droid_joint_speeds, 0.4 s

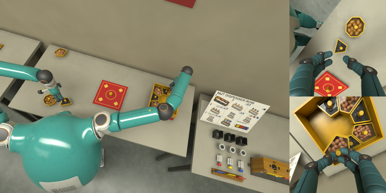R joints 103 117 -97 63 109 -90 -73, 294 -733 170, -1 0 -100, 77 64 -1, 4, tips 0 -11 146, 12 14 147, -12 5 146. L joints 133 54 -92 128 -68 71 115, 320 48 156, 0 -1 -100, 95 31 0, 26, tips 0 22 146, 12 -21 146, -12 -21 147. Torso joints 440. Base. Camera -206 -286 1208, 40 -19 -89, -15 -98 14

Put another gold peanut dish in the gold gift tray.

[-0.02, 0.00, -0.03, -0.07, 0.02, 0.03, -0.10, 0.99, 0.000, 0.000, 0.000, 0.000, 0.003, 0.000, 0.000, 0.005, 0.000, 0.00, 0.00, 0.00, 0.00, 0.00, 0.00, 0.00, 0.80, 0.000, 0.000, 0.000, 0.000, 0.000, 0.000, 0.000, 0.000, 0.000, 0.000, 0.000, 0.000, 0.000]
